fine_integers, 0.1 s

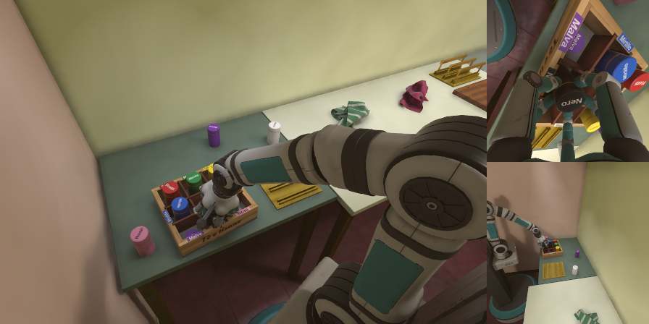R 481 1 104, 34 0 -94, 76 -58 27, 47, tips 0 -30 146, 29 -9 146, 20 27 146, -18 25 146, -28 -9 146. Base. Camera 87 282 786, 49 -50 -71, -70 -71 1
48070,51,10393,26272,13444,4547,4650,0,-2961,14618,2881,-947,14596,1979,2677,14581,-1822,2490,14635,-2846,-942,14632,0,0,0

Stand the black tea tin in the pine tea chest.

48046,66,9828,26271,13447,4547,3363,0,-3061,14618,2981,-947,14596,1979,2677,14681,-1822,2590,14635,-2946,-942,14632,-13,19,1
